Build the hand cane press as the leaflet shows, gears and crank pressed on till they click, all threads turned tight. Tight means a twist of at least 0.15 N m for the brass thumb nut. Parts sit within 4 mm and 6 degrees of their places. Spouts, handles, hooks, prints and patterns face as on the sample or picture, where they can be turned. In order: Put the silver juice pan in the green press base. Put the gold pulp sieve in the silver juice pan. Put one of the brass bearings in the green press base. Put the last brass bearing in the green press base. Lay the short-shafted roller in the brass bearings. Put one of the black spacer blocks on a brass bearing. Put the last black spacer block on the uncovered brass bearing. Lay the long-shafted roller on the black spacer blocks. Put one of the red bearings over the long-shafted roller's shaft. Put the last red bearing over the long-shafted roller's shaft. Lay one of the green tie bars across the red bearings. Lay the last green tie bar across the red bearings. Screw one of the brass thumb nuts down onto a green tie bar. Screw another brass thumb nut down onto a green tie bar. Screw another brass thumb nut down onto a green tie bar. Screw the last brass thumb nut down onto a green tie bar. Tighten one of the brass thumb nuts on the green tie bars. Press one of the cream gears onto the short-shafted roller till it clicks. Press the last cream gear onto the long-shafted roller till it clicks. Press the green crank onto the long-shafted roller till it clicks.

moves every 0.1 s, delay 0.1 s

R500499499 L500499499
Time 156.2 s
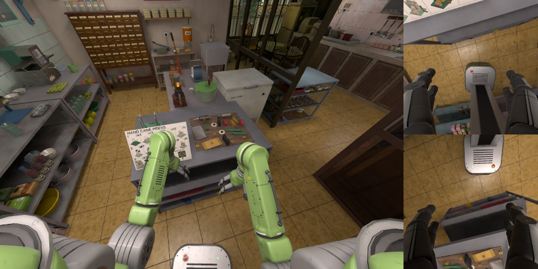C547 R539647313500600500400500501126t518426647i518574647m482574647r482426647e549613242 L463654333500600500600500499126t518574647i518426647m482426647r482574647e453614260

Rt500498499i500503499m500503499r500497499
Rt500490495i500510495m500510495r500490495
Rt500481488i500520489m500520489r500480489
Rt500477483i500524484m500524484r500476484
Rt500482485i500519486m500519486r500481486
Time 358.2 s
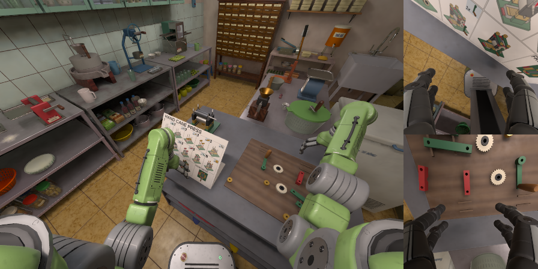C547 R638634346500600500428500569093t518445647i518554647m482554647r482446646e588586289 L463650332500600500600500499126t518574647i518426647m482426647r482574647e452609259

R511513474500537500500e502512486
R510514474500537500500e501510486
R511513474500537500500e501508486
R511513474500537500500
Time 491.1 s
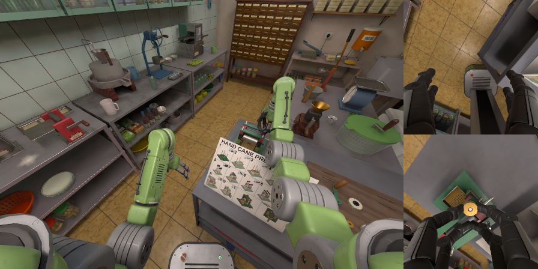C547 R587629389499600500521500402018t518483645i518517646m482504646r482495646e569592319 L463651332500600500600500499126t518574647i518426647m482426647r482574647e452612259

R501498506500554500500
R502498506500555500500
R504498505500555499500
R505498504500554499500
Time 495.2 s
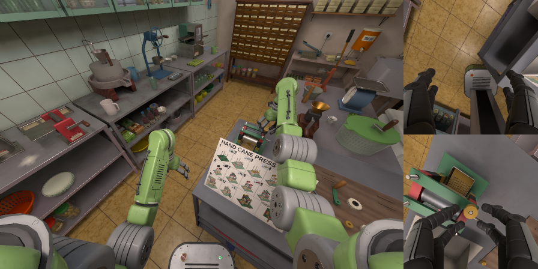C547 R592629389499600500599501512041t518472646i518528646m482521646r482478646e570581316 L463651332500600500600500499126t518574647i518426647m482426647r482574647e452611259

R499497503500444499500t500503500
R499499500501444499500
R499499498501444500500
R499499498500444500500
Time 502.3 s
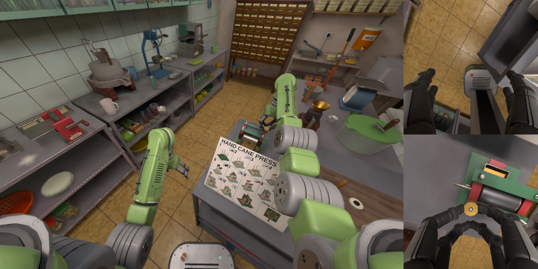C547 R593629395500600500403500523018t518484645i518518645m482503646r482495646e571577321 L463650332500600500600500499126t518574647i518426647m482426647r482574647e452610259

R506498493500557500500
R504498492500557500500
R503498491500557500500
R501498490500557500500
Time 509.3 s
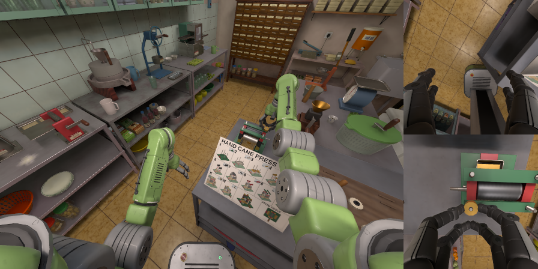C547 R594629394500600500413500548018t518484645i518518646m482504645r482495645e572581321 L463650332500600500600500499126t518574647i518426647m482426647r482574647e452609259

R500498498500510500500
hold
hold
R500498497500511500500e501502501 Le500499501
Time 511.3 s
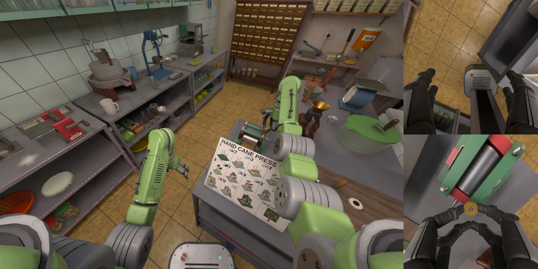C547 R596630391500600500489500599018t517484645i518518645m482504645r482495645e573585319 L463650332500600500600500499126t518574647i518426647m482426647r482574647e453610259

hold
R499498497500511500500
R499498495500521500500
R499498495500525500500
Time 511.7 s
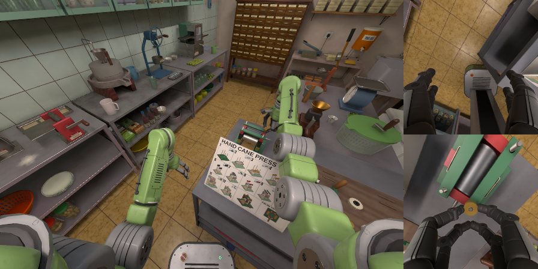C547 R596629390500600500499500600018t517484645i518518645m482504645r482495645e573584319 L463650332500600500600500499126t518574647i518426647m482426647r482574647e453610259

R499498495500524500500
R499498496500516500500t503531482i499457472
R500498498501507500500i499457472
Ri498457472
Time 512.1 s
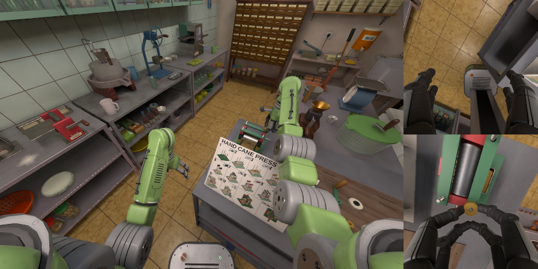C547 R596629389500600500525500597018t516484645i518517645m482504645r482495645e573584317 L463650332500600500600500499126t518574647i518426647m482426647r482574647e453610259

R500498498i498457472
Ri498457472
Ri498457472
Ri498457472
Ri498457472
Ri497457472
R500497498i497457472
Ri497457472
Ri497457472
Ri497457472
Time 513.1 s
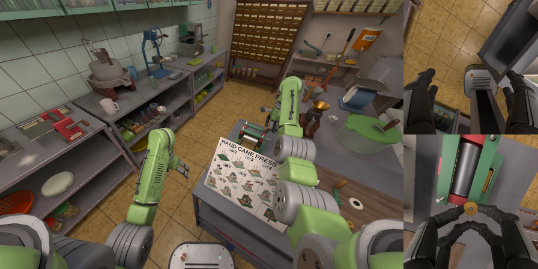C547 R596629389500600500525500597018t516484645i518518646m482504645r482495645e573585317 L463650332500600500600500499126t518574647i518426647m482426647r482574647e452610259

Ri497457472
Rt502517493i498475489m500477486r500524486
Rt499500500i500499500m500499500r500501500
Rt500499500i500501500m500501500r500499500
Rt500499500i500501500m500501500r500499500
Rt501499499i500501499m500501499r500499499
Rt501498499i500501499m500502499r500498499
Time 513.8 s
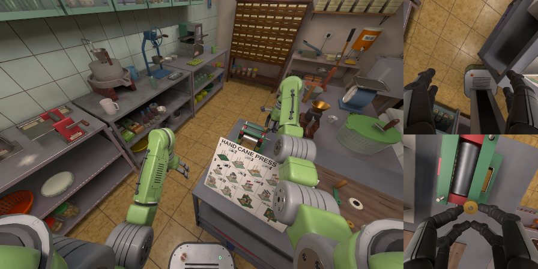C547 R596629389500600501526499596024t516481646i518520646m482506646r482492646e573585317 L463650332500600500600500499126t518574647i518426647m482426647r482574647e452610259

Rt501491500i500508500m500512500r500488500
Rt501488501i500512500m500520501r500482501
Rt501492501i500508501r500484501
Rt501498501i500502501m500511501
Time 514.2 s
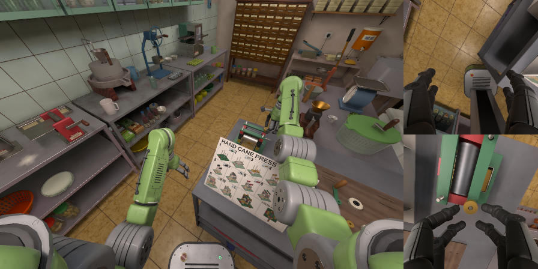C547 R596629389500600501527499596042t517471646i518529646m482520646r482479646e573585317 L463650332500600500600500499126t518574647i518426647m482426647r482574647e452610259

R499498499t501502500i500498500
R499496499i500497500
R499493498r500499500
R499490498
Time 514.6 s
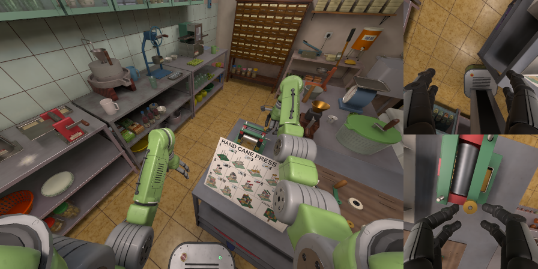C547 R596628389500600501527499596041t518472646i518528647m482527647r482473647e573584317 L463650332500600500600500499126t518574647i518426647m482426647r482574647e452610259

R499488498
R499487498e500492503
R499487498e501492503
R499489499e501492502
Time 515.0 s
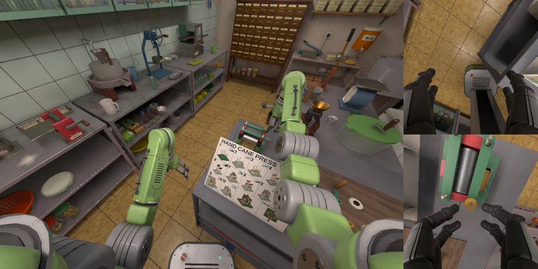C547 R596623389500600501527499596040t518472646i518528647m482527647r482472647e573581318 L463650332500600500600500499126t518574647i518426647m482426647r482574647e452610259

R500492497e501496501
R502496493
R506499487500499500500
R510500480500497500500e504504488 Le500501502
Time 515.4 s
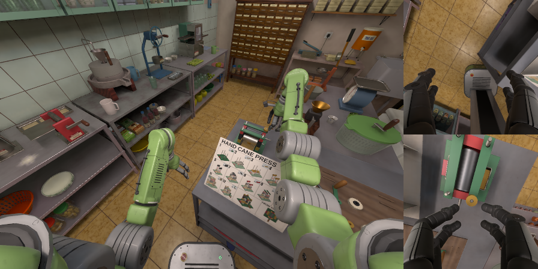C547 R597621388500600501527499596040t518472646i518528647m482527647r482472647e573580317 L463651332500600500600500499126t518574647i518426647m482426647r482574647e453610259

R515502472499494500500
R520505465499491500500
R524509458500487500500
R528510453500482500500
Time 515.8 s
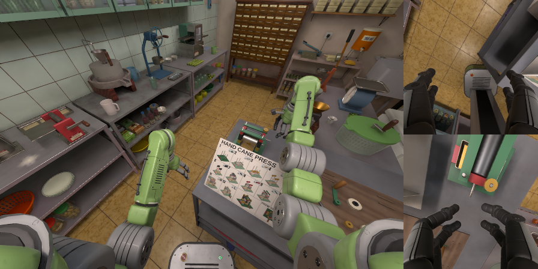C547 R605624375500600501516499599040t518472646i518528647m482527647r482472647e576586309 L463652332500600500600500499126t518574647i518426647m482426647r482574647e453612259

R529514451499479500500
R529516451499478500500
R529518451499476500500
R529519451499475500500
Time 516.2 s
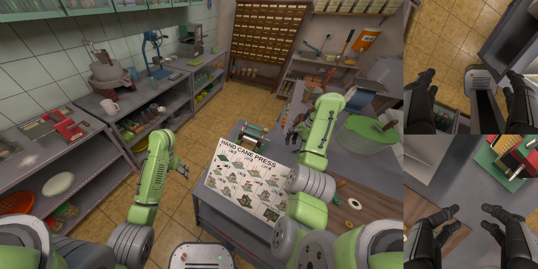C547 R617631355500600501485499599040t518472646i518528647m482527647r482472647e579595295 L463652332500600500600500499126t518574647i518426647m482426647r482574647e452612260

R529520452499474500500
R529521452499474500500
R529521452499474500500
R528521452499475499500
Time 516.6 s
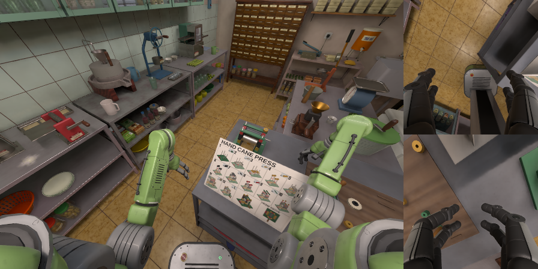C547 R630640335499600501449499586040t518472646i518528647m482527647r482472647e582604282 L463652333500600500600500499126t518574647i518426647m482426647r482574647e452612260

R528519452499475499500
R528518452499476500500
R529516452500478500500
R529515451500479499500
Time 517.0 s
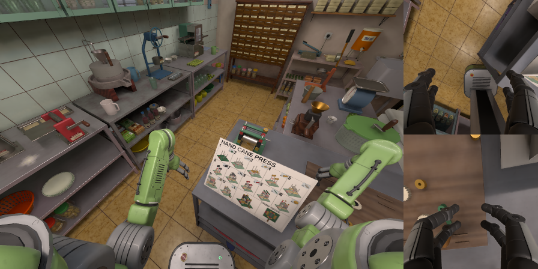C547 R641647317499600500424499565040t518472646i518528647m482527647r482472647e585612272 L463652333500600500600500499126t518574647i518426647m482426647r482574647e452612260

R528512453500482499500
R526508457499485499500
R522505463499490499500
R517503469499494499500
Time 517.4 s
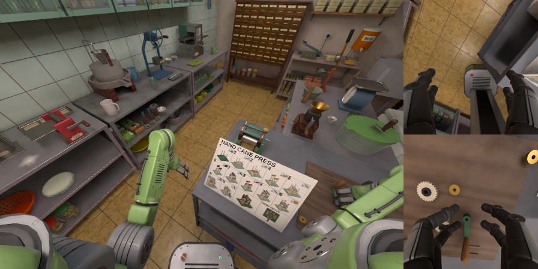C547 R655653295499600500409499541040t518472646i518528647m482527647r482472647e590618264 L463652333500600500600500499126t518574647i518426647m482426647r482574647e452612260

R512500478
R507499486500499500500
R503499492
hold
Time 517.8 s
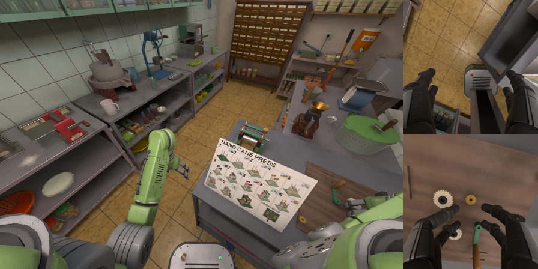C547 R660654287499600500407499537040t518472646i518528647m482527647r482472647e593619261 L463652333500600500600500499126t518574647i518426647m482426647r482574647e452612260

hold
hold
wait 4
R499500500
hold
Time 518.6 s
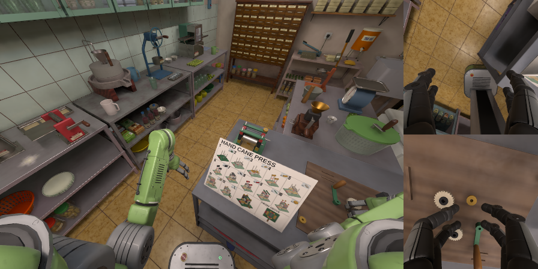C547 R660654286499600500407499537040t518472646i518528647m482527647r482472647e593619260 L463652333500600500600500499126t518574647i518426647m482426647r482574647e452612260

hold
hold
R498503499
R498508500
R498515501e496508500
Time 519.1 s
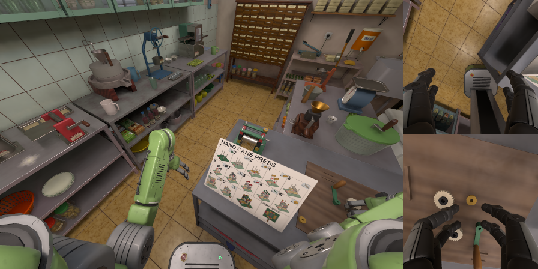C547 R660655287500600500407499537040t518472646i518528647m482527647r482472647e593620260 L463652333500600500600500499126t518574647i518426647m482426647r482574647e452612260

R498519501500501499500e494508499
R498521500e494507498
R499518499e495507499
R499513499e498508499 Le500499500
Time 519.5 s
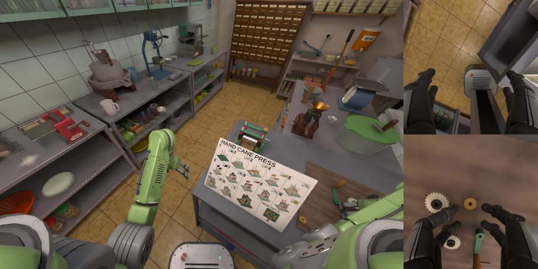C547 R659663287500600500407500538040t518472646i518528647m482527647r482472647e591623260 L463652333500600500600500499126t518574647i518426647m482426647r482574647e452612260

R499510499
hold
hold
R499499499
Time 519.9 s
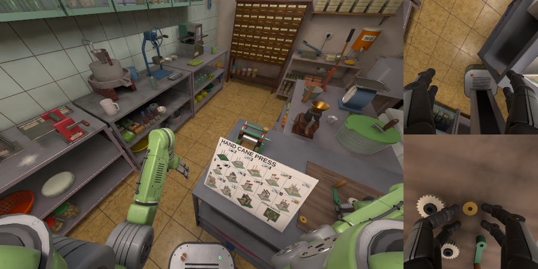C547 R659667287500600500407500538040t518472646i518528647m482527647r482472647e590625260 L463651333500600500600500499126t518574647i518426647m482426647r482574647e452611260

hold
Rt500502500i500497500m500497500r500503500
Rt500504500i500495500m500495500r500505500
Rt500504500i500495500m500495500r500505500
Rt500504500i500495500m500495500r500505500
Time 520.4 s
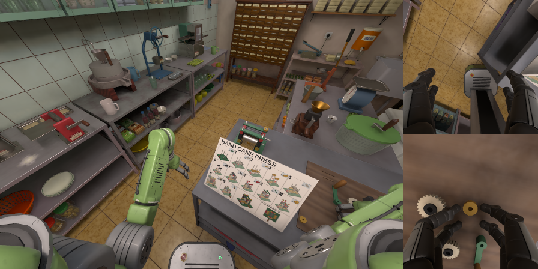C547 R659667287500600500408500538034t518475646i518524647m482524647r482476647e590625260 L463651333500600500600500499126t518574647i518426647m482426647r482574647e452611260

Rt500504500i500495500m500495500r500505500
Rt500504500i500495500m500495500r500505500
Rt500504500i500495500m500495500r500505500
Rt500504500i500495500m500495500r500505500
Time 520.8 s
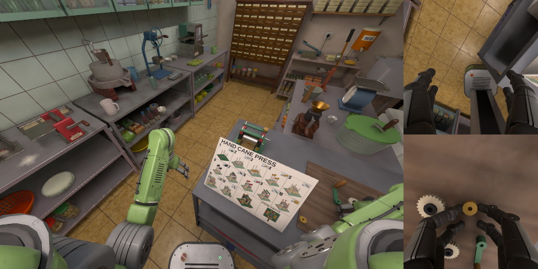C547 R659667287500600500407500538024t518479646i518519647m482518647r482481647e590625260 L463651333500600500600500499126t518574647i518426647m482426647r482574647e452611260

Rt500499500i500500499m500495500r500505500
Ri500500499m500495500r500505500
Rm500495500r500505500
Rm500495500r500505500
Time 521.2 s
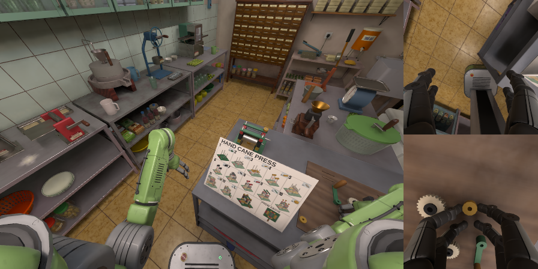C547 R659667287500600500407500538024t518479647i518519646m482512647r482487647e590625260 L463651333500600500600500499126t518574647i518426647m482426647r482574647e452611260

Rm500494500r500505500
Rm500494500r500505500
Rm500498500r500503500
Rt500507498i500490497m500491495r500509495
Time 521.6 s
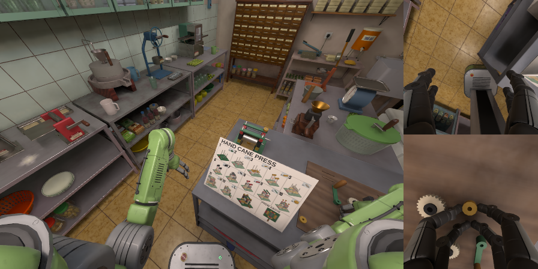C547 R659667287500600500407500538025t518478646i518519646m482507647r482492647e590625260 L463651333500600500600500499126t518574647i518426647m482426647r482574647e452611260

Rt500514495i500481493m500482490r500518490
Rt500518493i500475489m500477486r500523486
R499498499
R499494499r500522488
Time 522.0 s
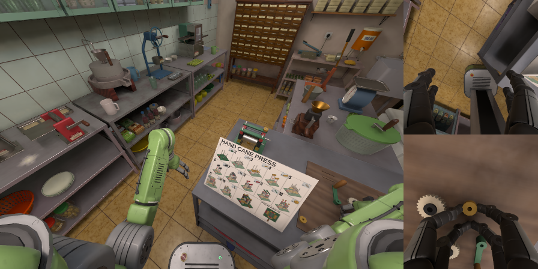C547 R659667287500600500407500538019t518481646i518516646m482505645r482495645e590625260 L463651333500600500600500499126t518574647i518426647m482426647r482574647e452611260

R499489500500499500500i500477490
R496482502500497500500
R492476506500494500500e497485503 Le500501500
R482477517500485500500
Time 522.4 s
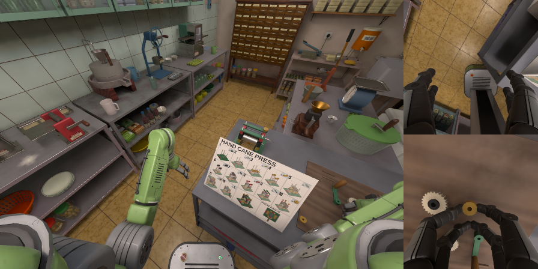C547 R659662288500600500406500535019t518481646i518516646m482505645r482495645e590623260 L463651333500600500600500499126t518574647i518426647m482426647r482574647e452611260

R471481529500476500500
R463484537500469500500
R460482541500466500500
R459481542500464500500
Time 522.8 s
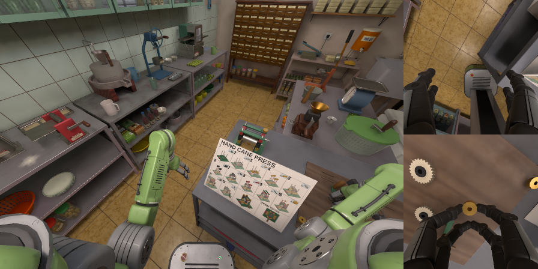C547 R646655301501600500400501498019t518481646i518516646m482505645r482495645e585620264 L463652333500600500600500499126t518574647i518426647m482426647r482574647e452613260

R459481542500464501500
R459481542500464501500
R459481541500464501500
R459481541500464500500
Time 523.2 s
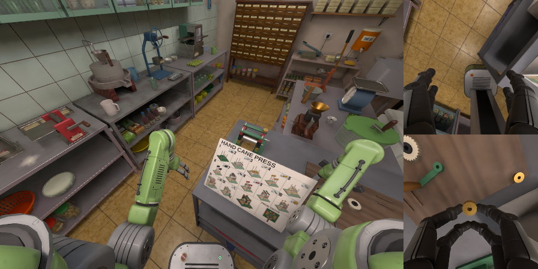C547 R629647320501600500415501447019t518481646i518516646m482505645r482495645e577614269 L463652333500600500600500499126t518574647i518426647m482426647r482574647e452613260

R459481542500465500500
R459481542500465501500
R459480542500465501500
R459480541501465500500
